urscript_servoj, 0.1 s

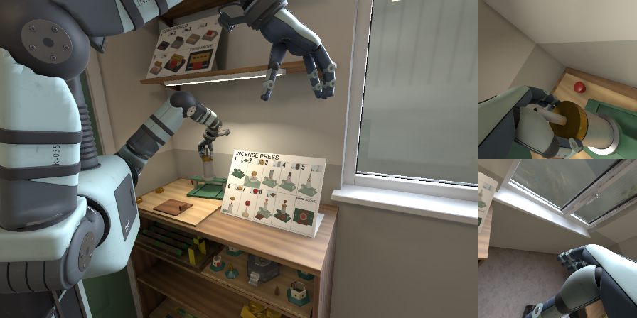R joints 170 11 35 62 73 -57 -52, 475 -208 511, 0 0 -100, 100 0 0, 81, tips 13 -10 103, 18 89 104, 3 90 105, -11 90 102. L joints 136 1 -55 91 3 -52 78, 380 575 218, 1 -1 -100, 56 -83 1, 51, tips 13 -7 105, 20 -72 105, 5 -71 105, -9 -34 54. Torso joints 663. Base. Camera 297 -560 507, 21 94 -26, 97 -23 -5
servoj([2.9607, 0.1879, 0.6073, 1.0806, 1.2803, -0.9922, -0.9006]) # right
rq_move(0) # right
set_thumb([0.013, -0.010, 0.103]) # right
set_index([0.018, 0.089, 0.104]) # right
set_middle([0.003, 0.090, 0.105]) # right
set_ring([-0.011, 0.090, 0.102]) # right
servoj([2.3782, 0.0238, -0.9578, 1.5811, 0.0583, -0.9123, 1.3536]) # left
rq_move(94) # left
set_thumb([0.013, -0.007, 0.105]) # left
set_index([0.020, -0.072, 0.105]) # left
set_middle([0.005, -0.071, 0.105]) # left
set_ring([-0.009, -0.034, 0.054]) # left
set_torso([0.663])
set_base([0.000, 0.000, 0.0000])

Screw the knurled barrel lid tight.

servoj([2.9633, 0.1895, 0.6088, 1.0835, 1.2814, -0.9911, -0.9001]) # right
servoj([2.4514, -0.0234, -1.0070, 1.7514, -0.0609, -0.6099, 1.0642]) # left
rq_move(143) # left
set_thumb([0.014, -0.026, 0.102]) # left
set_index([0.019, -0.062, 0.105]) # left
set_middle([0.005, -0.061, 0.104]) # left
set_ring([-0.009, -0.034, 0.052]) # left
set_base([0.000, 0.000, -0.0001])
